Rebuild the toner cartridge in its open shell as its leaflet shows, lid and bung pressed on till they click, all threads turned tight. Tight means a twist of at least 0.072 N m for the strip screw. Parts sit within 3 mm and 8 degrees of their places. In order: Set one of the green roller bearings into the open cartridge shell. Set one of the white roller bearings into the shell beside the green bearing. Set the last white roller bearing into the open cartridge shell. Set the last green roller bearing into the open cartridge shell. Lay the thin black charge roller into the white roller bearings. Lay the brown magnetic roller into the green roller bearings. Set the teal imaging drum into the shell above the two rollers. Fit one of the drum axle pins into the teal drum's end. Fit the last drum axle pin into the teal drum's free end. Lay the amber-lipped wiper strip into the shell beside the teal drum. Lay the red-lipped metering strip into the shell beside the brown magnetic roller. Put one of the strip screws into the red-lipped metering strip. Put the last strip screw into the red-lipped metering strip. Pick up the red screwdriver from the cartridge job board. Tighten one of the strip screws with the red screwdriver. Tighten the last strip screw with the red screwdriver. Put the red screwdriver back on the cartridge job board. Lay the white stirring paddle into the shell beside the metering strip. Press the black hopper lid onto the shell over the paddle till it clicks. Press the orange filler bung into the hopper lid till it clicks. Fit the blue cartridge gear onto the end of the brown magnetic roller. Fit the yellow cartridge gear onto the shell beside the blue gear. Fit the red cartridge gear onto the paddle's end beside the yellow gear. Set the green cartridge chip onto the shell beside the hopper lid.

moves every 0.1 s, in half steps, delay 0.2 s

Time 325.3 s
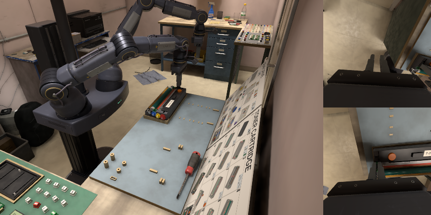C533 R523638516500600500459500409003e463566467 L555617570500600500476500403016e479538568

R495500498
hold
R498498496
R499500498
R497502499
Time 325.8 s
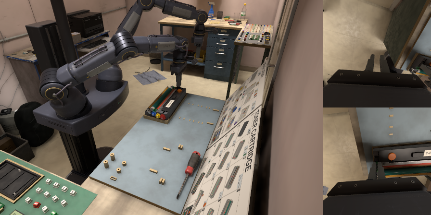C533 R523638516500600500459500409003e462566467 L555617570500600500476500403016e479538568

hold
R497500499
R497500499
hold
hold
hold
